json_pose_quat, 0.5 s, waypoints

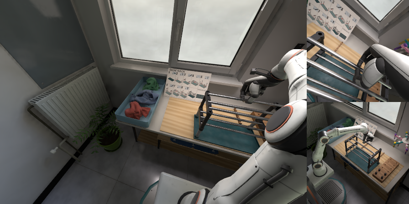R 641 -223 297, -20 -1 -98, 98 -4 -20, 0, tips 24 52 154, 26 82 155, 9 64 89, -15 61 80, -31 59 72. Base. Camera 21 180 731, 70 22 -68, 29 -96 0
{"arm": {"position": [0.641, -0.223, 0.297], "rotation": [0.069, -0.717, -0.689, 0.076], "gripper": 0.000, "thumb": [0.024, 0.052, 0.154], "index": [0.026, 0.082, 0.155], "middle": [0.009, 0.064, 0.089], "ring": [-0.015, 0.061, 0.080], "little": [-0.031, 0.059, 0.072]}, "base": [0.000, 0.000, 0.000]}

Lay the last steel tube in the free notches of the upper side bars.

{"arm": {"position": [0.641, -0.223, 0.279], "rotation": [0.069, -0.719, -0.688, 0.078], "thumb": [0.026, 0.064, 0.148], "index": [0.028, 0.070, 0.149], "middle": [0.009, 0.064, 0.090], "ring": [-0.014, 0.060, 0.080]}}
